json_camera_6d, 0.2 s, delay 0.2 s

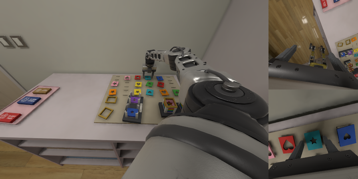R 121 -113 798, 0 66 75, 100 1 -1, 65. L -470 -44 16, 0 76 64, 64 -49 59, 110. Base. Head -50 40. Camera 1316, 0 -76 -64
{"right": {"position": [0.121, -0.113, 0.798], "rotation": [0.014, -0.753, 0.658, 1.000, 0.009, -0.011], "gripper": 0.065}, "left": {"position": [-0.470, -0.044, 0.016], "rotation": [-0.766, -0.415, 0.491, 0.643, -0.494, 0.586], "gripper": 0.110}, "base": [0.000, 0.000, 0.000], "head": [-0.872, 0.700]}

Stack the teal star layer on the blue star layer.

{"right": {"position": [0.121, -0.113, 0.798], "rotation": [0.014, -0.753, 0.658, 1.000, 0.009, -0.011], "gripper": 0.047}, "left": {"position": [-0.470, -0.044, 0.016], "rotation": [-0.766, -0.415, 0.491, 0.643, -0.494, 0.586], "gripper": 0.110}, "base": [0.000, 0.000, 0.000], "head": [-0.871, 0.699]}
